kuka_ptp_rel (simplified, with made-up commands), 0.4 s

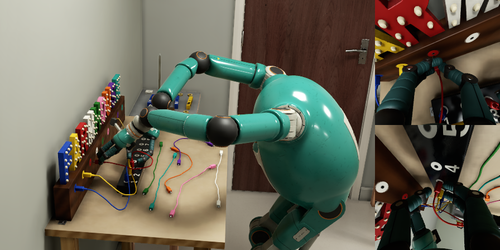R joints 132 25 -102 75 101 -27 -102, 593 220 914, 32 63 -71, -94 10 -33, 22, tips 0 -20 146, 12 19 147, -12 19 147. L joints 115 83 -88 101 -117 51 -57, 689 313 949, 72 2 -70, -29 -90 -32, 0, tips 0 9 145, 12 1 143, -12 -12 147. Torso joints 383. Base. Camera 277 1858 1744, 7 -92 -39, -100 -9 3

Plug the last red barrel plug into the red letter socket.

R: PTP_REL {A1 7.20, A2 7.36, A3 -1.52, A4 12.12, A5 -1.44, A6 -0.21, A7 7.57}
R: GRIP(21.9)
R: SET_index({index_x 0.0, index_y -1.0, index_z -0.1})
L: PTP_REL {A1 -0.89, A2 -0.80, A3 -0.18, A4 -1.69, A5 -0.11, A6 -1.70, A7 -1.07}
